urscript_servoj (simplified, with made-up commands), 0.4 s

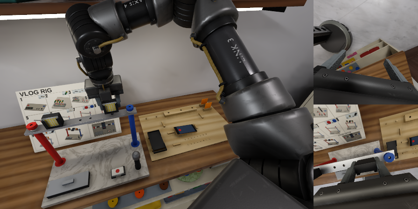R joints 129 17 -121 102 -68 20 12, 558 -178 283, 21 -8 -97, -37 -93 0, 51. L joints 144 64 -130 136 -82 22 92, 355 411 235, 0 0 -100, 89 46 0, 110. Torso joints 671. Base. Head -38 38. Camera 118 -54 619, 61 -49 -62, -62 -78 0
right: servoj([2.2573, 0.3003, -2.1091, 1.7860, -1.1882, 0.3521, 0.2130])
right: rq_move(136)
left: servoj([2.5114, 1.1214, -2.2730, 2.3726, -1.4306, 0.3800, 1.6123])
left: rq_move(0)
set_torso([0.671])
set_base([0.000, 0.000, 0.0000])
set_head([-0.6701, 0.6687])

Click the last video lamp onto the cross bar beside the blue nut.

right: servoj([2.2424, 0.3001, -2.1102, 1.7931, -1.1826, 0.3347, 0.2221])
right: rq_move(158)
set_base([0.000, 0.000, -0.0001])
